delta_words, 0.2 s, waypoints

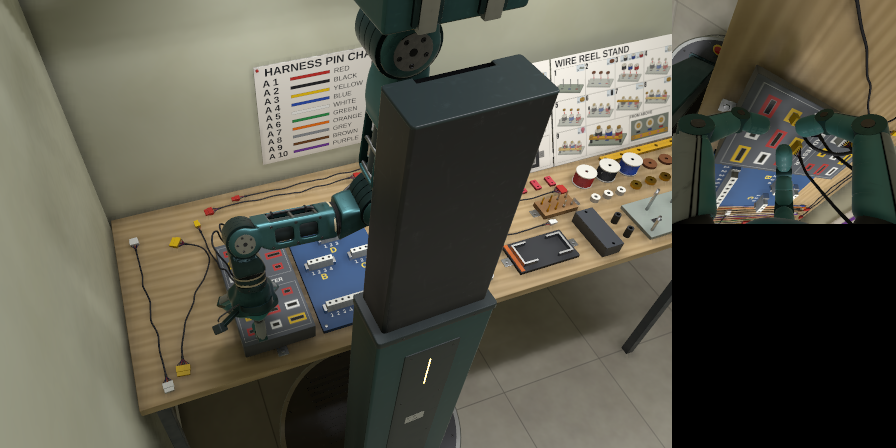R -159 1061 683, -12 97 22, -36 -25 90, 30, tips 0 -25 138, 19 11 136, -20 11 137. Base. Camera 1924, 1 75 67, 100 -2 0

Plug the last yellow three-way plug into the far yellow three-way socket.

R right 7 up 15 near 21 tipaway 0 close 1t500502499i500500500m500500500 B500500500
